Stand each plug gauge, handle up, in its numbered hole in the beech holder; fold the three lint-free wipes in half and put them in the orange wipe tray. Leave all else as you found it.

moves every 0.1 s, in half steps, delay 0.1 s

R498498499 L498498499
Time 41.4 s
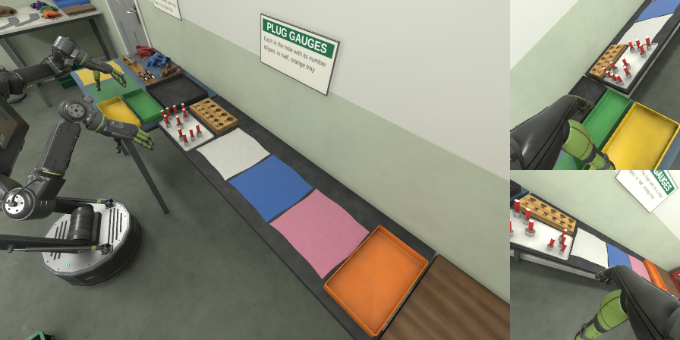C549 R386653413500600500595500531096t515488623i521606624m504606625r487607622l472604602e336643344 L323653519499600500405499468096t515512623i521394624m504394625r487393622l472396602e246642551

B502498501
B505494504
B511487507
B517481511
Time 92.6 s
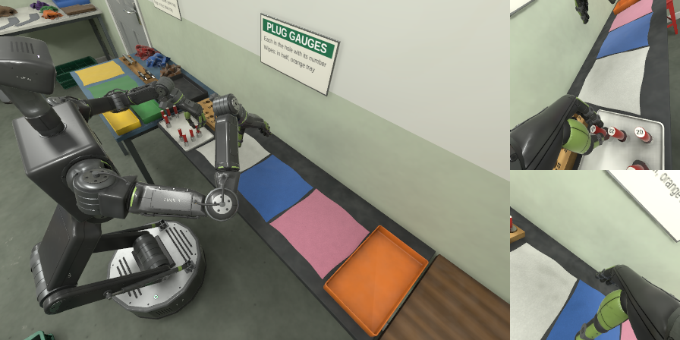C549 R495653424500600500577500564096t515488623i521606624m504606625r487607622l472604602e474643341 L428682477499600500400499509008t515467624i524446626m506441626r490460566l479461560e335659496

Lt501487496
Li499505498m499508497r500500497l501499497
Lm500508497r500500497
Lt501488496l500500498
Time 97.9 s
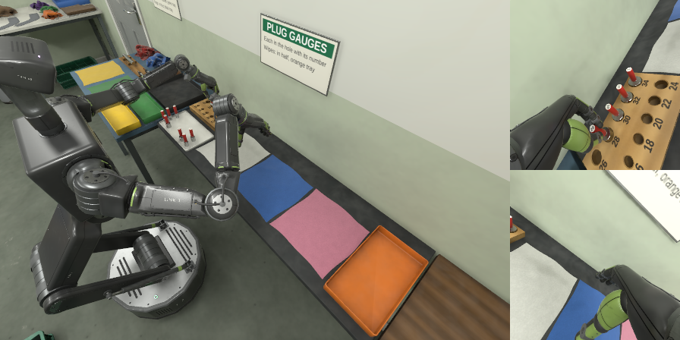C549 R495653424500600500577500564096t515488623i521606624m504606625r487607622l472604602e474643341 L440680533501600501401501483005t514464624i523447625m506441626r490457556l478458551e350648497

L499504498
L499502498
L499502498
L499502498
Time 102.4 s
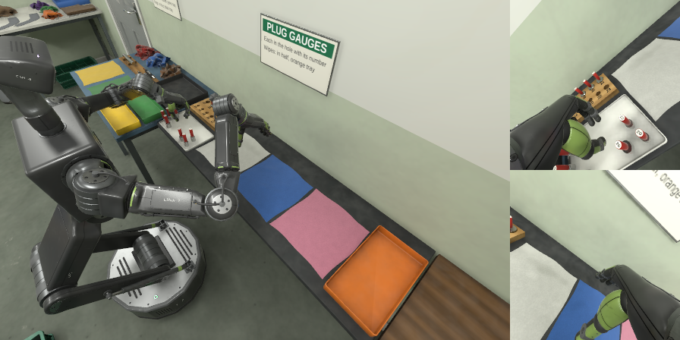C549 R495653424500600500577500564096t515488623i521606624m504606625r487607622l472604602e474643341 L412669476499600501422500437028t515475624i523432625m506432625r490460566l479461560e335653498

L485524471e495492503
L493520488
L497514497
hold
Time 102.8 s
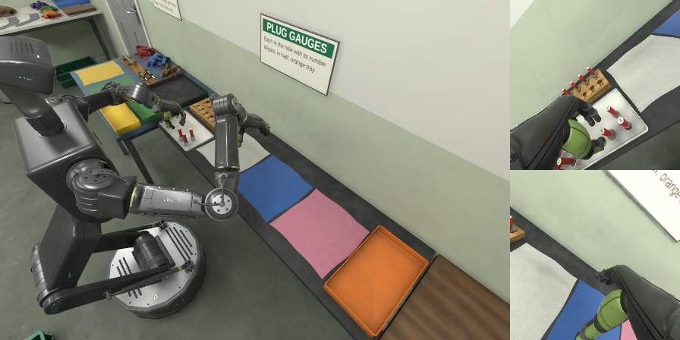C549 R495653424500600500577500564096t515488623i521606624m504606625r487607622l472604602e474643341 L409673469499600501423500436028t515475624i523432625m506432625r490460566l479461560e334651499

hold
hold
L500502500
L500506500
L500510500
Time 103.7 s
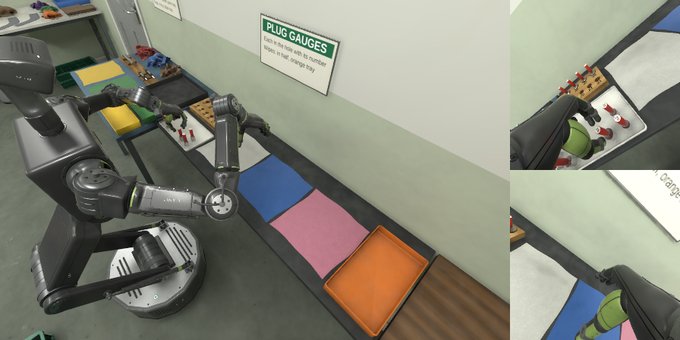C549 R495653424500600500577500564096t515488623i521606624m504606625r487607622l472604602e474643341 L409678470499600500423499436028t515475624i523432625m506432625r490460566l479461560e332653499

L498514499500498500500
L500510500
L499508498
hold
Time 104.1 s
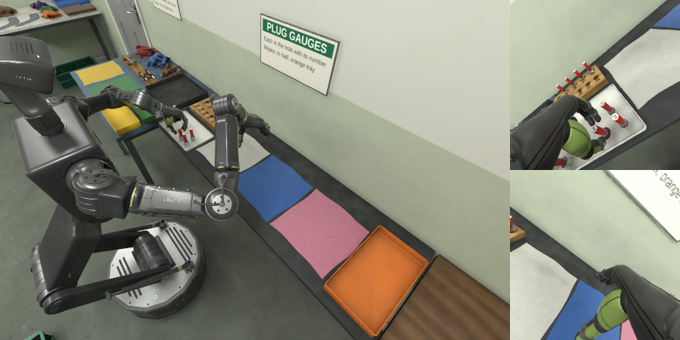C549 R495653424500600500577500564096t515488623i521606624m504606625r487607622l472604602e474643341 L409681470500600500424500435028t515475624i523432625m506432625r490460566l479461560e331655498

L498500499
hold
hold
Lt500494500i500505500m500505500
hold
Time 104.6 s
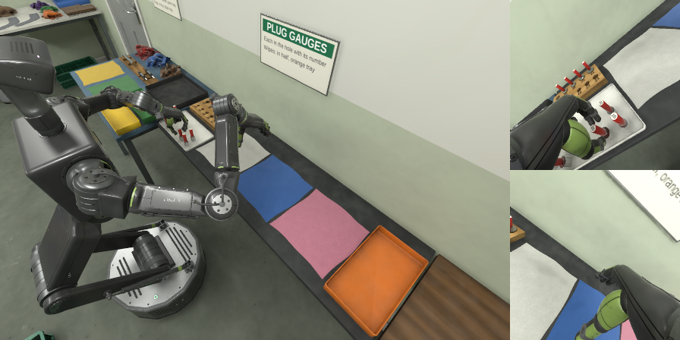C549 R495653424500600500577500564096t515488623i521606624m504606625r487607622l472604602e474643341 L409682470499600500424500435027t515475624i523432625m506432625r490460566l479461560e331655498

Li500505500m500505500
Lt500495500i500505500m500505500
Lt500495500i500505500m500505500
Li500505500m500505500
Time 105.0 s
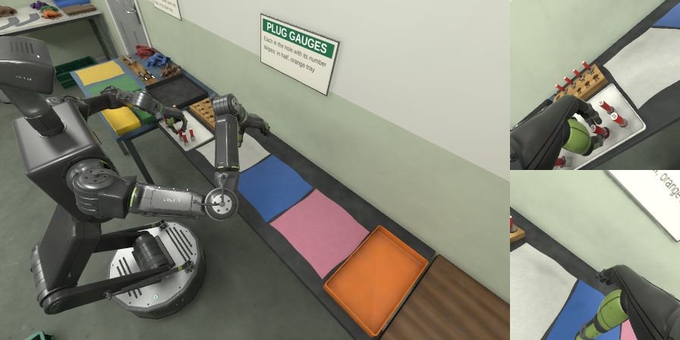C549 R495653424500600500577500564096t515488623i521606624m504606625r487607622l472604602e474643341 L409682470499600500424500435014t515468625i524439625m506439625r490460566l479461560e331655498

Lt500495500i500505500m500505500
Lt500500499i500505500m500500499
Li500505500
Lt500494498i500502499m500504498
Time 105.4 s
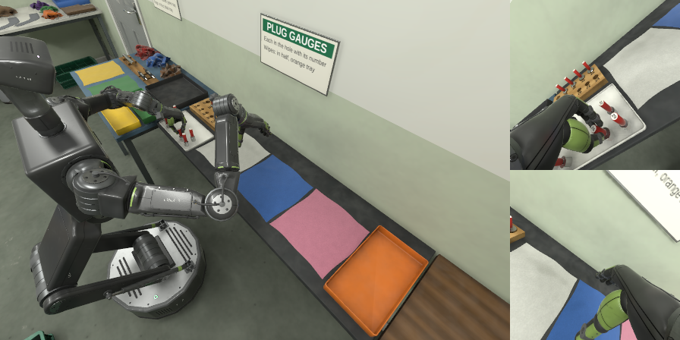C549 R495653424500600500577500564096t515488623i521606624m504606625r487607622l472604602e474643341 L409682470499600500424500435009t515467625i524444626m506441626r490460566l479461560e331655498

Lt501487497i499503498m500507498r500500498l500500498
Lt501484496i499503498m500508498r500500497
Li499504498l501500497
Lt501487496m500509497r500500497
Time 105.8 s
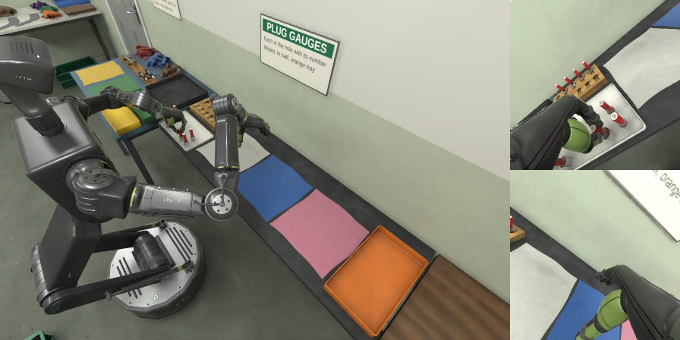C549 R495653424500600500577500564096t515488623i521606624m504606625r487607622l472604602e474643341 L409682470499600500424500435006t516464624i524445625m506441626r490460564l479461558e331655498

Li499505498r500500497l501499498
Lm499509496l500500498
Lt500486496m499509496r500500497l500500498
Lt500486495l500500498
L498494499t500485495m500509496r500499497l500499498
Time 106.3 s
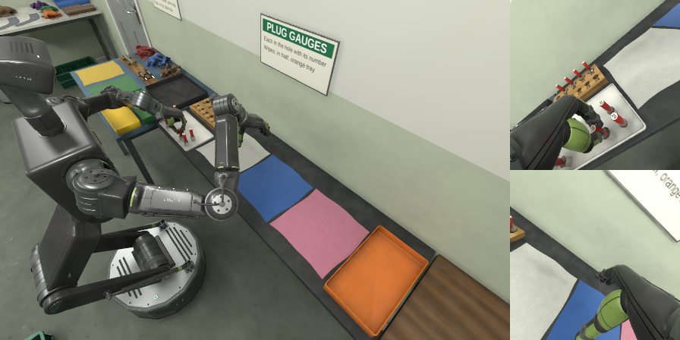C549 R495653424500600500577500564096t515488623i521606624m504606625r487607622l472604602e474643341 L409682470499600500424500435005t516464624i524446625m506442626r490460560l479460555e331655498

L498488499l500499498
L499476498i498505498m499510495l500499498
L499464498r499499498
L499454498t500484494l500499499
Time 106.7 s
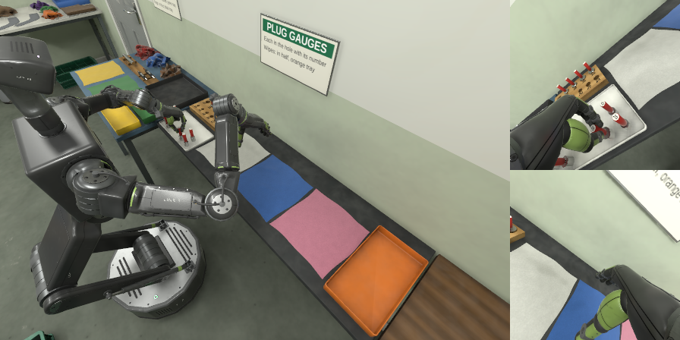C549 R495653424500600500577500564096t515488623i521606624m504606625r487607622l472604602e474643341 L409680470499600500424499435005t516464624i524446625m506441626r490459558l479459552e332654498

L499446498t500483494i499507498m500511495l500499499e518468511
L500438500r500498499e516448517
L501434504e512434518
L504438517500502500500e498436516
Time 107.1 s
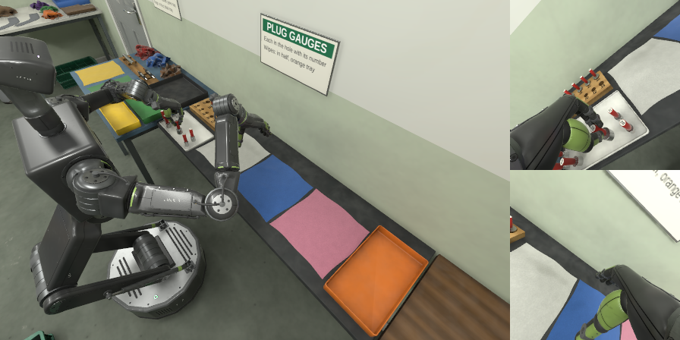C549 R495653424500600500577500564096t515488623i521606624m504606625r487607622l472604602e474643341 L409668470500600500424500435005t516463624i524446625m506442626r490458556l478458551e335647500

L509446536500504500500e487456511
L514464555500506500500
L518482567501508498500
L519494571501508498500
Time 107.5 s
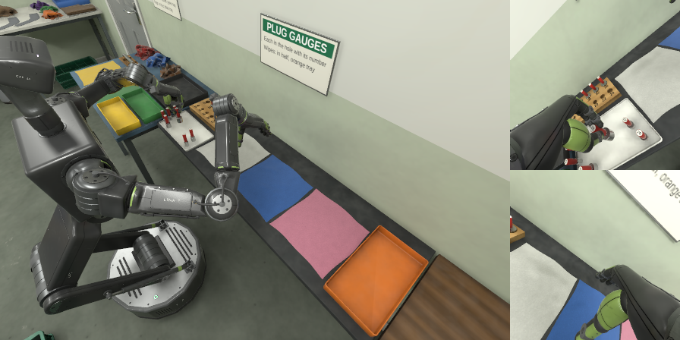C549 R495653424500600500577500564096t515488623i521606624m504606625r487607622l472604602e474643341 L412657478499600500422500438005t516464624i524446625m506441626r490457556l478458551e333637503

L521496572501508498500
L521496572500508500500
L521496570500508500500
L521496570501506498500
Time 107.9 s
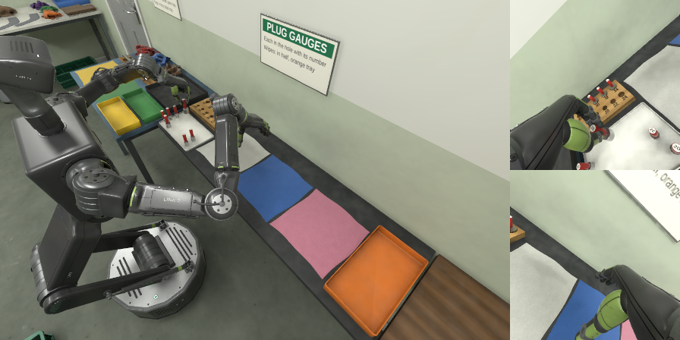C549 R494653424500600500577500564096t515488623i521606624m504606625r487607622l472604602e474643341 L416657494499600500418499443005t516464624i524446625m506441626r490457556l478458551e329637503

L521496572501506498500
L521496572502508499500
L521496570502508499500
L522496568501508498500
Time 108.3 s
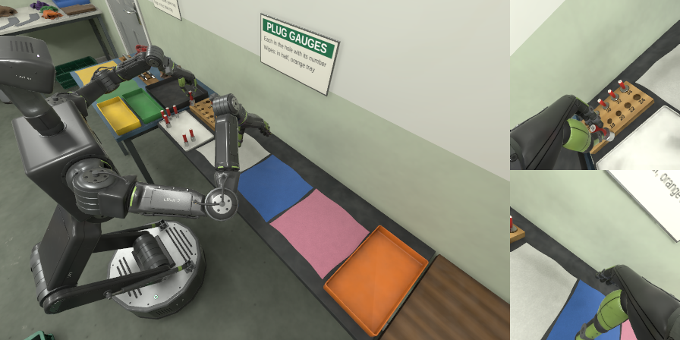C549 R494653424500600500577500564096t515488623i521606624m504606625r487607622l472604602e474643341 L421657510499600500415499447005t516464624i524446625m506441626r490457556l478458551e330637503

L521496570501508498500
L521496570501508498500
L521496570502508499500
L521496570502508499500
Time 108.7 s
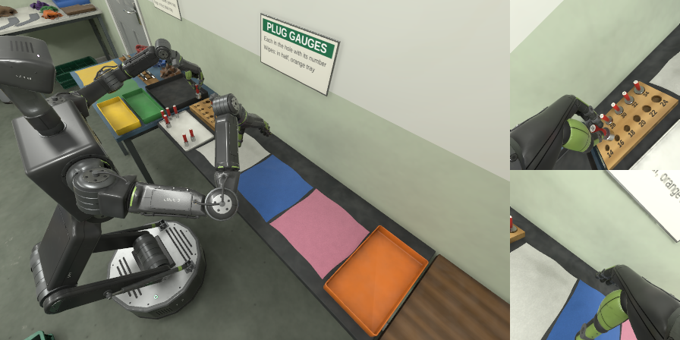C549 R494653424500600500577500564096t515488623i521606624m504606625r487607622l472604602e474643341 L426657526499600499412499453005t516464624i524446625m506441626r490457556l478458551e335636503

L520502567502506499500
L515520554
L511538538500502500500
L505548520
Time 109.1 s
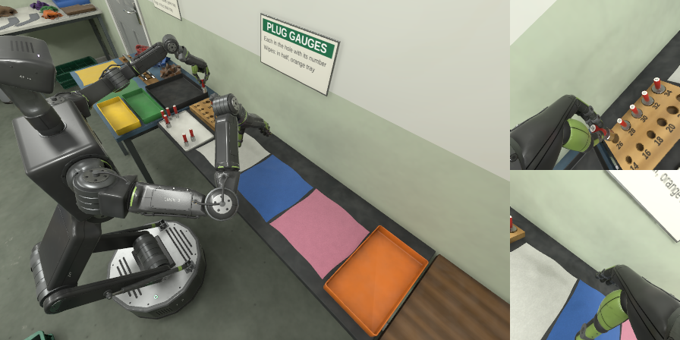C549 R495653424500600500577500564096t515488623i521606624m504606625r487607622l472604602e474643341 L431660541500600500410500457005t516464624i524446625m506441626r490457556l478458551e343634502

L500548506502500499500
L500540500
L499532498t499483494i498505498
L499520498
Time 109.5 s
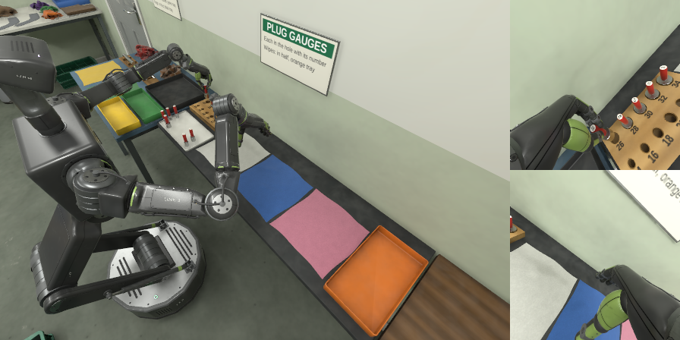C549 R494653424500600500577500564096t515488623i521606624m504606625r487607622l472604602e474643341 L432671544500600500409500458005t516464624i524446625m506441626r490457556l478458551e344639501

L499510498
L499504498
hold
hold
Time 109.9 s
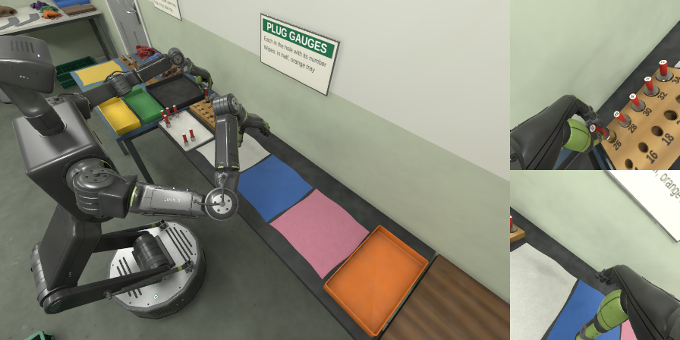C549 R494653424500600500577500564096t515488623i521606624m504606625r487607622l472604602e474643341 L432674543500600500409500458005t515464624i523446625m506441626r490457556l478458551e343641501

hold
L499498498
L497502497
L496504499502500499500
L498502499
L499502498
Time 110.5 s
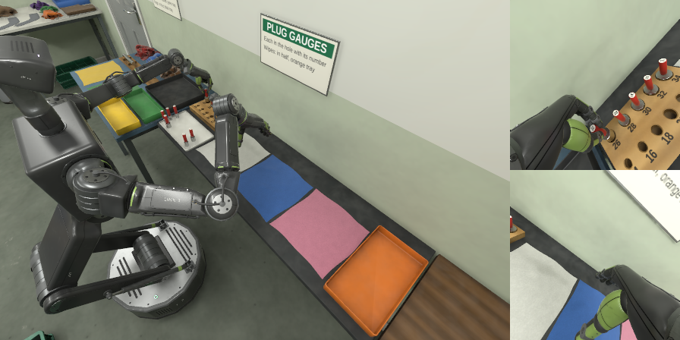C549 R494653424500600500577500564096t515488623i521606624m504606625r487607622l472604602e474643341 L431675543500600501409501458005t515464624i523446625m506441626r490457556l478458551e342641501

L499502498
L499502498
L499502498
L499504498
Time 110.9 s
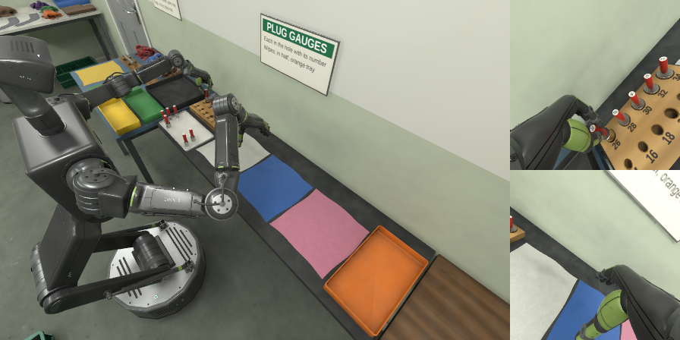C549 R494653424500600500577500564096t515488623i521606624m504606625r487607622l472604602e474643341 L431677544500600501409501458005t515464624i523446625m506441626r490457556l478458551e342642501

L499506498
L499508498
L498506499
L498506499
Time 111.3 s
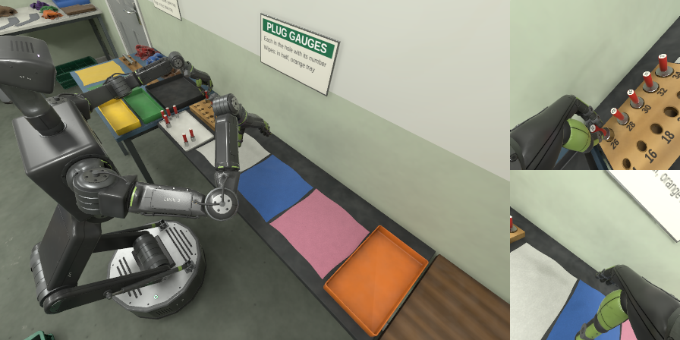C549 R494653424500600500577500564096t515488623i521606624m504606625r487607622l472604602e474643341 L431679543500600501409501458005t515464624i523446625m506441626r490457556l478458551e342643500

L499506498
L499506498
L499504498
L499504498
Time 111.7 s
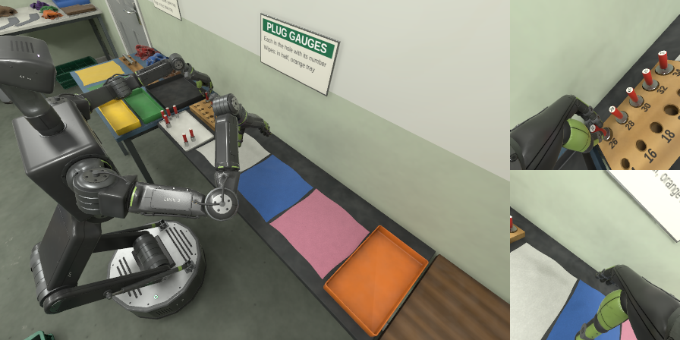C549 R494653424500600500577500564096t515488623i521606624m504606625r487607622l472604602e474643341 L431681544500600501409501458005t515464624i523446625m506441626r490457556l478458551e342644500

L499504498
L499502498
L499502498
hold
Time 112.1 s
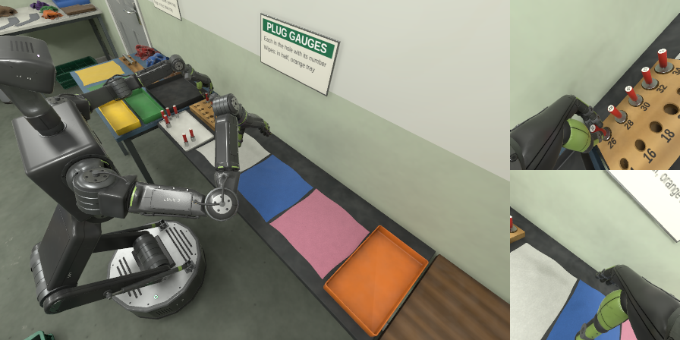C549 R494653424500600500577500564096t515488623i521606624m504606625r487607622l472604602e474643341 L431682543501600501409501458005t515464624i523446625m506441626r490457556l478458551e342644500

L498498499
hold
hold
hold
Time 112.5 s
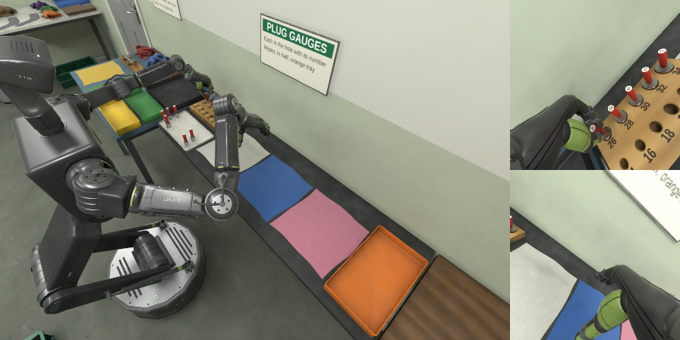C549 R495653424500600500577500564096t515488623i521606624m504606625r487607622l472604602e474643341 L431682544500600501409501458005t515464624i523446625m506441626r490457556l478458551e342644500

L499498498
Lt498484494i499505498m500512494
hold
Lt499492498i500502499m500506498
Lt501500500i500499500m499500500
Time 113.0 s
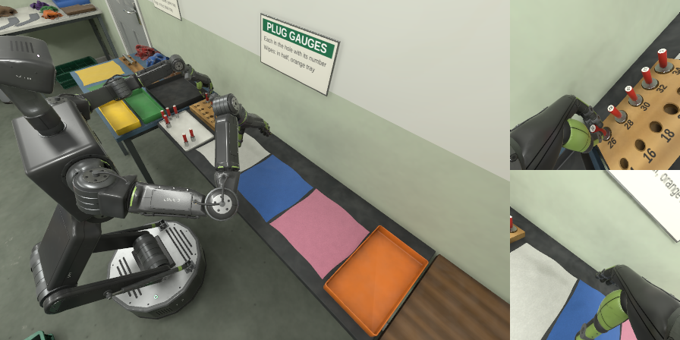C549 R494653424500600500577500564096t515488623i521606624m504606625r487607622l472604602e474643341 L431682543500600501409501458005t515464624i523446625m507441626r490457556l478458551e342644500

Lt500502500i500497500m499498500
Lt500504500i500495500m499496500
Lt500510499i501487500m500489499r500502502l500501502
Lt500510499i500486500r500501504l500501503
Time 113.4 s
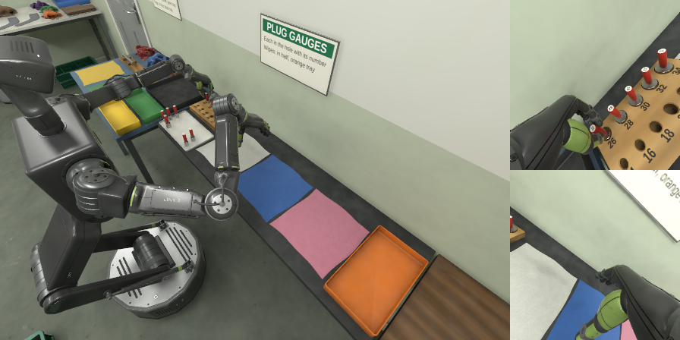C549 R494653424500600500577500564096t515488623i521606624m504606625r487607622l472604602e474643341 L431682543500600501409501458012t515467625i524442625m506438626r490457556l478458551e342644500

Lt500506499i500491500m500495499r500502507l501502506
Lt500502500i499498500l500501504
Lm500502500r500500504
Lr500500502l500500502
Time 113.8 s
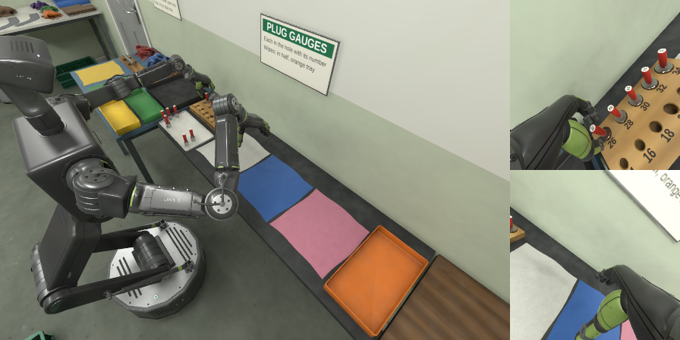C549 R494653424500600500577500564096t515488623i521606624m504606625r487607622l472604602e474643341 L431682543500600501409501458029t515475624i524432625m506431625r490459562l478460556e342644500

Lt500499500r500500502
hold
Lr500500502l501500501
L498492499r500501501
L498486499r500501501
L499474498l500501501
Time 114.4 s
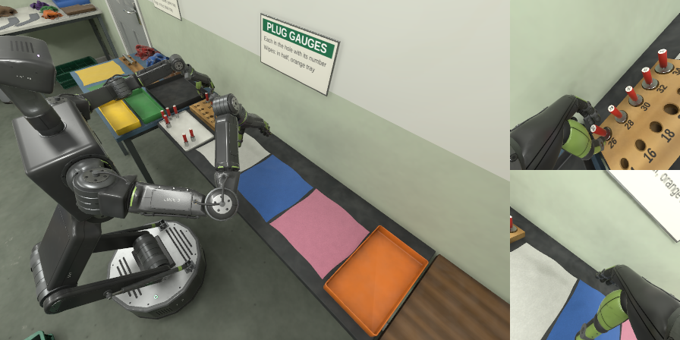C549 R494653424500600500577500564096t515488623i521606624m504606625r487607622l472604602e474643341 L431681544500600501409501458027t515474624i523432625m506432625r490459566l479460558e342644500

L499460496
L494450490
L486444482500502500500
L471458468500504500500
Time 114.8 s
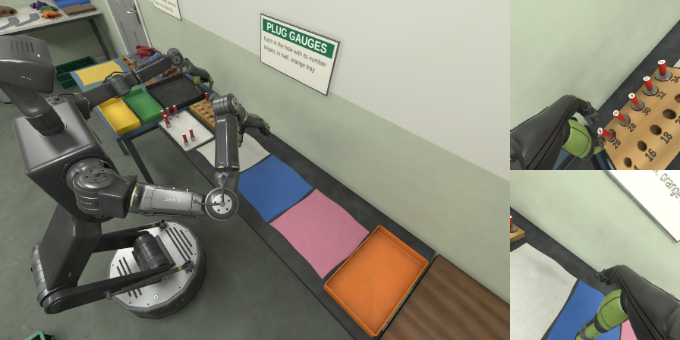C549 R495653424500600500577500564096t515488623i521606624m504606625r487607622l472604602e474643341 L431673542500600501409501458027t515474624i523432625m506432625r490460566l478461559e342641501

L456478453500506500500
L446494445499508502500
L445500440498510501500
L445500440498510501500
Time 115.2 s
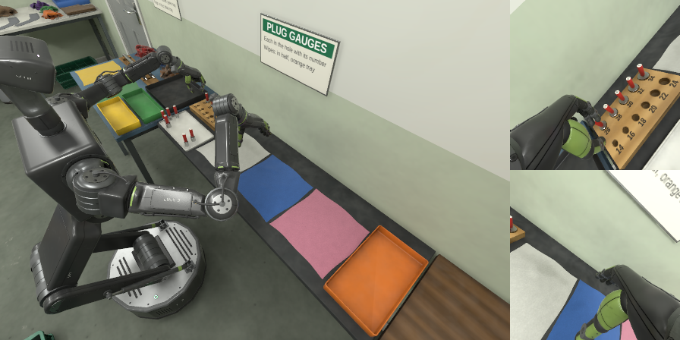C549 R494653424500600500577500564096t515488623i521606624m504606625r487607622l472604602e474643341 L421668532500600501407501463027t515474624i523432625m506432625r490460566l478461559e330641502

L447500441499508502500
L447500441499508502500e437492496
L447500443498508501500e437486494
L445498442498508501500
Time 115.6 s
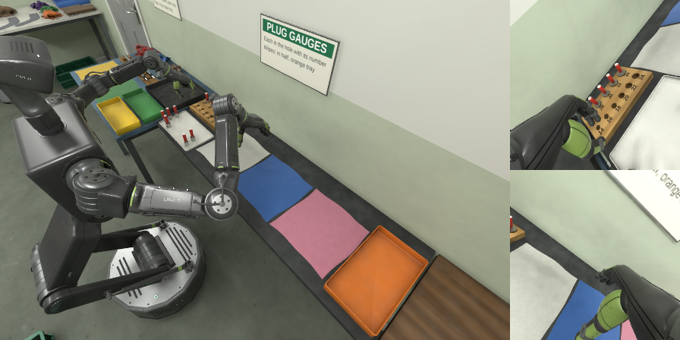C549 R494653424500600500577500564096t515488623i521606624m504606625r487607622l472604602e474643341 L409669520500600501405500468027t515474624i523432625m506432625r490460566l478461559e316641502

L447498441498510501500
L447500441499510502500
L447500443499508502500
L449498443498508501500
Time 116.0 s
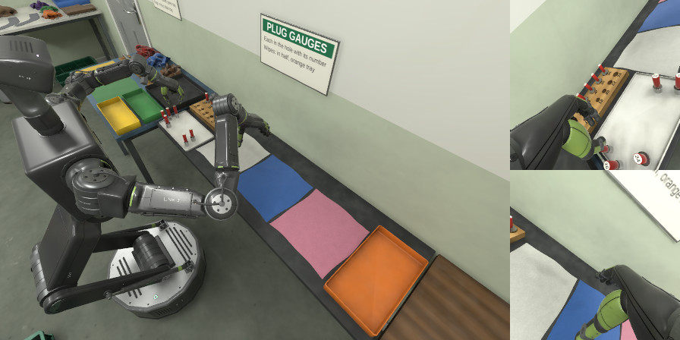C549 R494653424500600500577500564096t515488623i521606624m504606625r487607622l472604602e474643341 L397669507499600501403499475027t515474624i523432625m506432625r490460566l478461559e302638499

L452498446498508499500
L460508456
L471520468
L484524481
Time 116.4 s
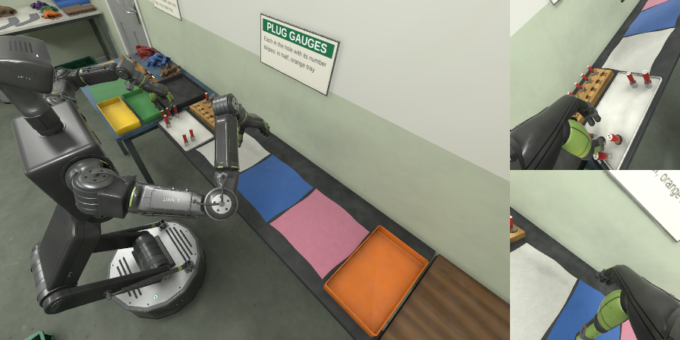C549 R494653424500600500577500564096t515488623i521606624m504606625r487607622l472604602e474643341 L388670497499600500402499479027t515474624i523432625m506432625r490460566l478461559e290632495

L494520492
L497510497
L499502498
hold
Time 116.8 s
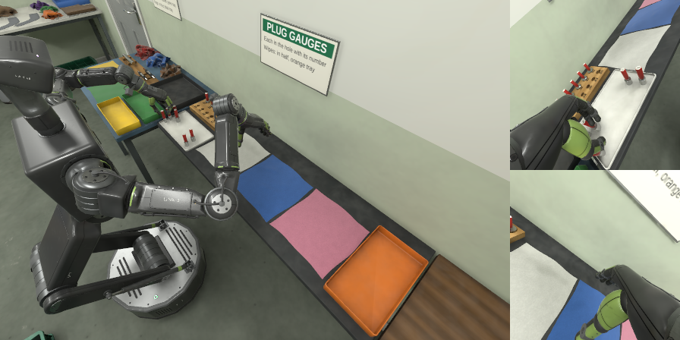C549 R494653424500600500577500564096t515488623i521606624m504606625r487607622l472604602e474643341 L386674495499600500402499479027t515474624i523432625m506432625r490460566l478461559e287631493

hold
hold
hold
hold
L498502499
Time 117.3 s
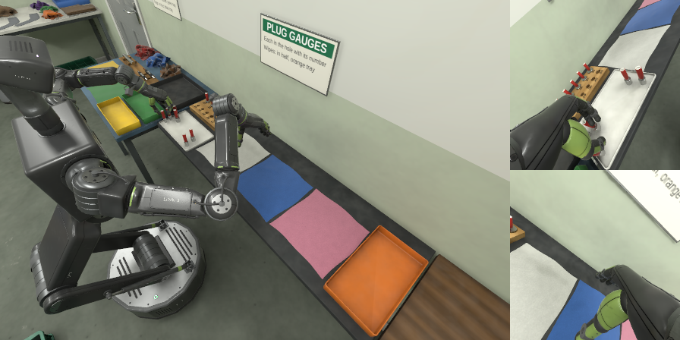C549 R494653424500600500577500564096t515488623i521606624m504606625r487607622l472604602e474643341 L386674495499600500402499479027t515474624i523432625m506432625r490460566l478461559e287631493

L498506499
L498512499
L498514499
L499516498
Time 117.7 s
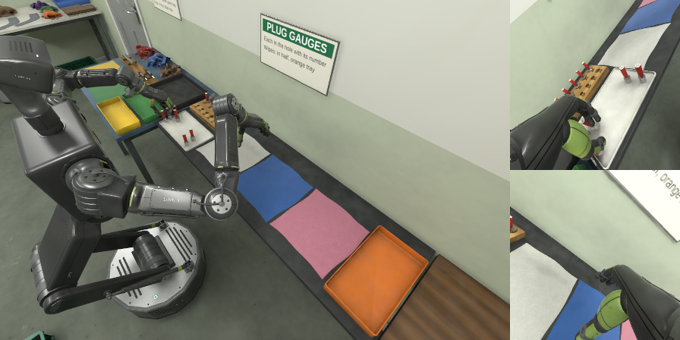C549 R494653424500600500577500564096t515488623i521606624m504606625r487607622l472604602e474643341 L386676496499600500402499479027t515474624i523432625m506432625r490460566l478461559e286631493

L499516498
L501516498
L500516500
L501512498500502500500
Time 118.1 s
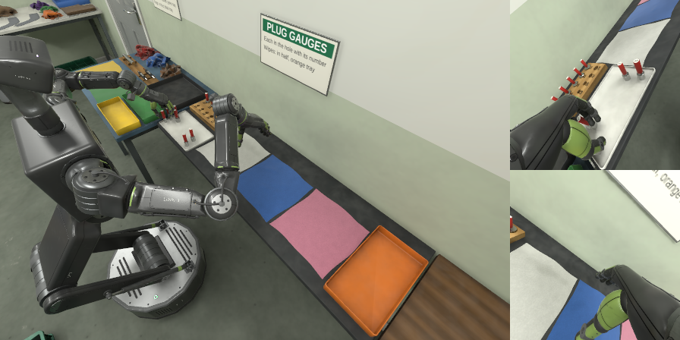C549 R494653424500600500577500564096t515488623i521606624m504606625r487607622l472604602e474643341 L386680496499600500402499479027t515474624i523432625m506432625r490460566l478461559e286631493

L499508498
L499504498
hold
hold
